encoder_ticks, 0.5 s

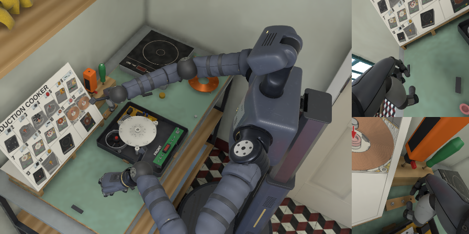R joints 62 6 -70 53 21 -92 99, 674 -115 880, 1 -1 -100, 59 -81 2, 7, tips 18 31 106, 18 63 108, 7 43 74, -10 40 66, -22 39 60. L joints 58 73 -73 122 43 -63 62, 491 311 962, 0 0 -100, -100 -7 0, 14, tips 18 -26 107, 17 -67 108, 6 -44 74, -10 -40 66, -21 -39 59. Torso joints 756. Base. Camera 209 910 2253, 9 -61 -79, -96 -25 8
2754,2113,1248,2656,2283,1007,3171,7,18,31,106,18,63,108,7,43,74,-10,40,66,-22,39,60,2705,2883,1218,3440,2533,1335,2756,14,18,-26,107,17,-67,108,6,-44,74,-10,-40,66,-21,-39,59,756,0,0,2048

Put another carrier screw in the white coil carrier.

2741,2095,1244,2609,2270,1040,3178,8,17,30,107,18,63,108,7,43,74,-10,41,66,-22,39,60,2705,2883,1218,3439,2533,1336,2756,14,17,-26,107,18,-67,108,6,-44,74,-10,-40,66,-21,-39,60,756,0,0,2048
